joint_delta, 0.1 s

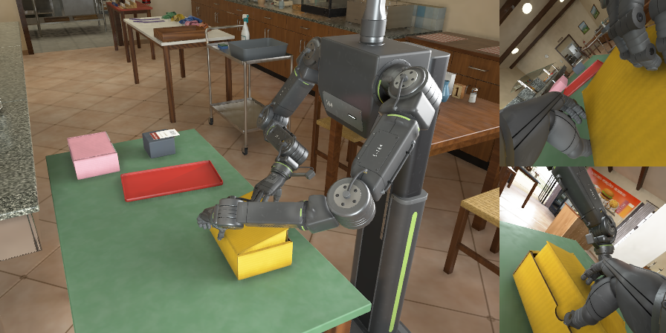R joints 21 32 -76 125 -18 -66 60, 361 13 108, 26 14 -96, 85 44 29, 58, tips 13 6 105, 17 77 106, 3 77 105, -10 71 103, -23 71 93. L joints 46 24 -69 71 -80 43 114, 510 -10 69, 2 -26 -96, -11 96 -26, 36, tips 15 -15 104, 18 -63 105, 3 -63 105, -11 -64 102, -23 -66 92. Torso joints 812. Base. Camera 791 956 796, -33 -82 -46, -93 38 0

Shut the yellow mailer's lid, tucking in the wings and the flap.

R496485499488527473493503t500496499i501500500m500500500r500506500l500507498 L500501500502499498502499t500500500i500500500m500500500r500501500l500500500 B500500500
